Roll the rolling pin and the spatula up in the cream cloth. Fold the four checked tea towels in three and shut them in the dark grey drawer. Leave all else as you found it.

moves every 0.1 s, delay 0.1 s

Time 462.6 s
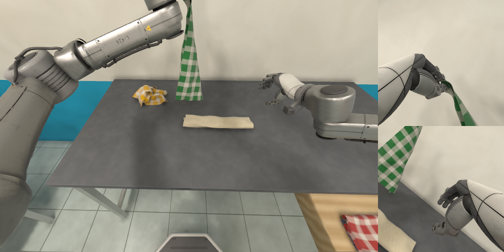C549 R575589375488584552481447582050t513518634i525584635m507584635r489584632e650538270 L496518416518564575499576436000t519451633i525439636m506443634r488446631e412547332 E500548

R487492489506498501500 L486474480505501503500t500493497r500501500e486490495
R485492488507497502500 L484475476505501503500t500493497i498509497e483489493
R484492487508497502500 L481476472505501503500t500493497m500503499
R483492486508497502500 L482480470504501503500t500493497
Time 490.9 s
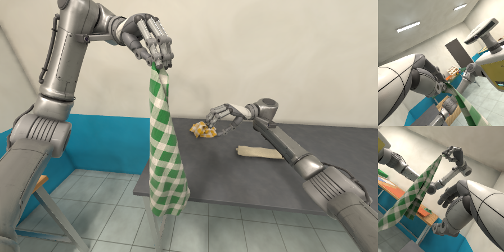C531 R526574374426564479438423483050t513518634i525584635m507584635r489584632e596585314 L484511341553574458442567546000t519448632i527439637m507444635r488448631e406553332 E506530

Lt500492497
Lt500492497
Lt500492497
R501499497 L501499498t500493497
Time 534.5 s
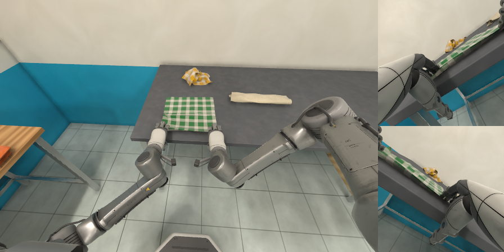C548 R527650365503583556504444583097t510496634i525609635m507609635r488607632e597573323 L471650368503583556496556417099t510504634i525389635m506389635r488391631e409640256 E503548

R500500494504500500500t500508501i499494501m500496500r500495500e503516493 L499501494504500500500t501497500i500507501m500506501r500505500
R500500494505500500500t500502500i500497500r500499500e504516493 L499500494504500500500t501496500m500506501
R500500494505500499500t500502500i500495500m500494501r500497500e502514494 L500500495504500500500t501496500i500506501m500506501r500505500
R500500495504500499500t500501499m500494500r500496500e502514493 L499501495504500499500t501497500i500505500m500507500r500505500
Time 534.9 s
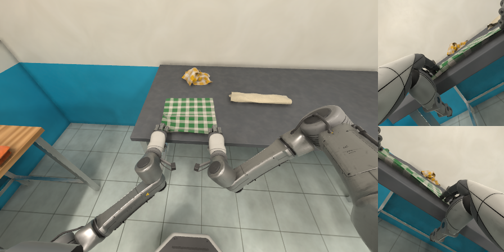C548 R527650363503579561504439579089t510500634i525605635m507605635r488604632e597578321 L471650366503579561496561421091t510500634i525394635m506393635r489395631e410641252 E503548

R500500495504500500500i500495500e503513493 L499501495504500499500t501496500i500504500m500505500r500505500
R500500495504500500500t500503500i500495500m500495500r500496500e503513493 L499501495504500500500t501496500i500504500m500506500r500505500
R500500496505500500500t501504500i500495500m500494500r500496500e502513493 L500500496504500500500t501496500i500505500r500505500
R500499496505500500500t501504500i500495500r500496500e502512493 L500500496504500500500t501496500i500507500m500506500r500505500
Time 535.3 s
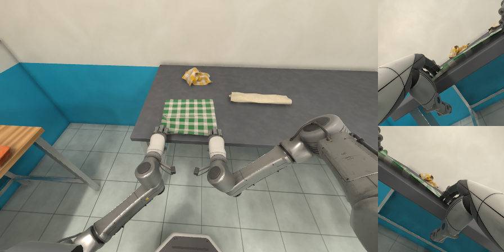C548 R527650361504575566504434575081t511502634i525599635m507600635r488598632e599584318 L470650365504575566496566425082t511496634i525398635m506398635r489401631e411642247 E503548

R499499496504500500500t501504500i500495500m500495500r500496500e502512493 L499500495504500499500t501496500m500505500r500505500
R499499496504500500500t501504500i500494500m500495500r500496500e502512493 L499499495504499499500t501496500i500506500m500506500r500505500
R500499496505500500500t501504500i500494500m500495500r500496500e502512493 L499499496504499500500t501496500i500506500m500505500r500505500
R500499496505500500500t501504500i500494500m500495500r500495500e502511493 L500500496504500500500t501496500i500506500m500506500r500505500
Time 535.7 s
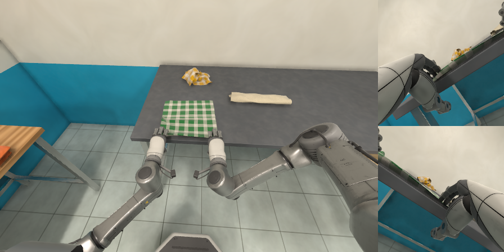C548 R527650360504571571504429570070t512508634i525593635m507594635r488593632e600590315 L471650363504570571497571430071t512491634i525404635m506403635r489406631e412642244 E503548

R500499496504500500500t501504500i500495500m500495500r500495500e502511493 L499499496504500500500t501496500i500506500m500505500r500505500
R500499496504500500500t501504500i500495500m500495500r500495500e502510493 L499499496504500499500t501496500i500506500m500506500r500505500
R500499496505500500500t501504500i500495500m500495500r500495500e501511492 L499499496505500499500t501496500i500506500m500505500r500505500
R499499496505500499500t501504500i500495500m500495500r500495500e501511492 L499499496505500500500t501496500i500505500m500506500r500505500
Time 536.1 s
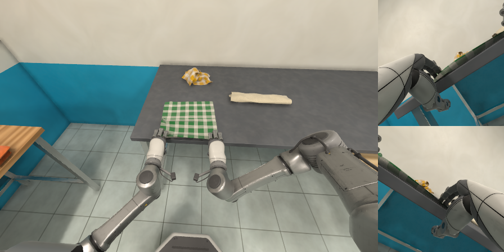C548 R527649359504566575504425566059t512513634i525588635m507589635r489587632e600594312 L471650362504566575497575434061t513486634i525410635m506409635r489411631e412642241 E503548

R500499496504500499500t501504500i500495500m500495500r500496500e501510493 L499499497504500500500t501497500i500505500m500505500r500505500
R500499496504500500500t501504500i500495500m500495500r500495500e502510493 L499499497504500499500t501497500i500505500m500506500r500505500
R500499496504500500500t501504500i500495500m500495500e502510492 L499499497504500499500t501497500i500505500r500505500
R499499496505500500500t501504500i500495500m500495500r500495500e501509493 L500499496504500500500t501497500i500505500m500506500r500505500
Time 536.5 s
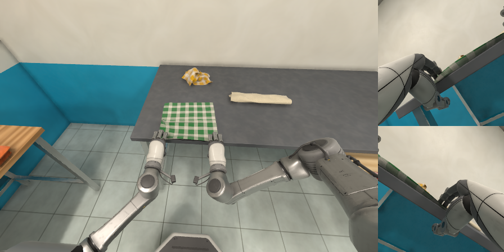C548 R527649358505561579503421561050t513518634i525583635m507584635r489581632e601599309 L470649361505561579497579439052t513482634i525415635m506414635r489416631e411642240 E503548

R500499497505500500500t501504500i500495500m500495500e501509492 L500499496505500500500t500497500i500505500r500505500
R500498497504500500500t501504500i500495500m500495500r500495500e502509492 L499498497505500500500t501496500i500506500m500506500r500505500
R500499497504499500500t501503500i500494500m500495500e502509492 L499498497504500499500r500505500
R500499497505499500500t501505500i500494500m500495500r500495499e501508493 L499498497504500499500t501496500i500505500m500506500r500505500
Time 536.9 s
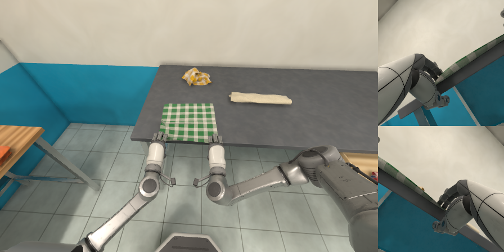C548 R527648357505556583503417556039t514523634i525578636m507579636r489576632e601603306 L470648360505555583497583445042t514478634i525420636m507419636r489421632e409641240 E503548

R500498497505500500500i499494500m500494500r500496499e500508493 L499498497505500500500i500505500m500506500r500506500
R500498496504500500500t501504501i499493500m500494500r500495500e500509492 L499498498505500500500t501496501i500506500m500507500r500506500
R500498497504500499500t500503500i500494499m500494499r500496500e500508493 L500498498504500499500t501494501i499506500m500506500r500506500
R500498497504500499500t501504500i500493499m500493499r500495500e500508493 L500498497504500500500t501496500i499506500m500507499r500507499
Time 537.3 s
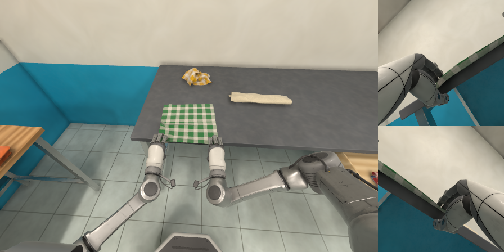C548 R527647356505550587503413550029t515527634i525572636m507573636r489571631e602607302 L470648359505549587497587451033t515473634i525425636m507424636r489427632e406640241 E503548

R500498498503500500500t501505500m500494499r500496500e501507493 L499497497t501495500i500507500m500507499r500506499
R500497498i500494500m500495500r500496500e503505493 L499496498t501495499i500507499m500507499r500506499
R500496498t501504500i500495500m500494500r500497500e504504493 L499496498t501496500i500508499m500506499r500505500
R500495498t501504500i500494500m500494500r500496500e504504493 L500496498t501496500i500507499m500506499r500505500
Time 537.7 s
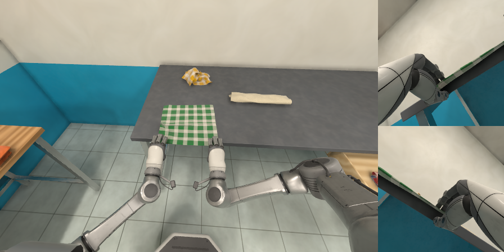C548 R527646355505547588502412547018t516532634i525567636m507567636r489566631e603610299 L470646358505547588497588453020t516467634i525432636m507431636r489433631e405640241 E503548

R500496498t501505500m500495499r500496500e504504494 L499495498i500506500m500506500r500505500
R500496498t501504500i500495499m500495499r500496500e503504494 L499495498t501496500i500506500m500505500r500505500
R500496498t501504500i500493500m500494500r500495500 L500496499t501496500i500506500m500505500r500505500
Rt501504500r500495500 L500497499t501496500i500506500m500506500r500506500
